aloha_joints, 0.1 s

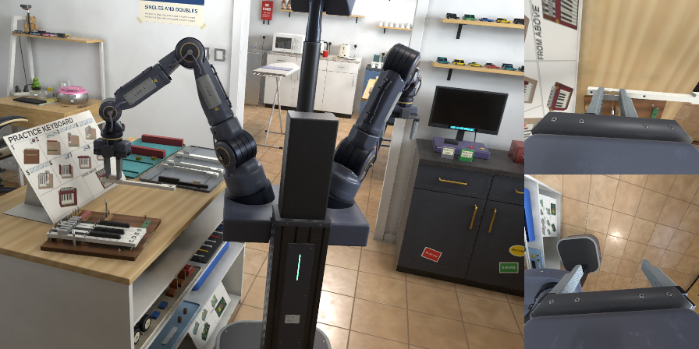R joints 32 -9 2 104 -18 75 -27, 286 -426 1108, 0 0 -100, 0 -100 0, 110. L joints 41 13 -56 100 15 53 -112, 70 607 971, 0 0 -100, -19 -98 0, 27. Torso joints 537. Base. Camera -1364 230 1544, 93 -8 -35, -6 -100 8
[0.716, 0.226, -0.969, 1.742, 0.262, 0.930, -1.950, 0.25, 0.557, -0.151, 0.034, 1.815, -0.306, 1.312, -0.468, 1.00, 0.537, 0.000, 0.000, 0.000]

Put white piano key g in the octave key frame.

[0.954, 0.302, -0.935, 1.645, 0.394, 0.995, -2.164, 0.00, 0.557, -0.152, 0.035, 1.815, -0.307, 1.311, -0.468, 1.00, 0.537, 0.000, 0.000, 0.000]
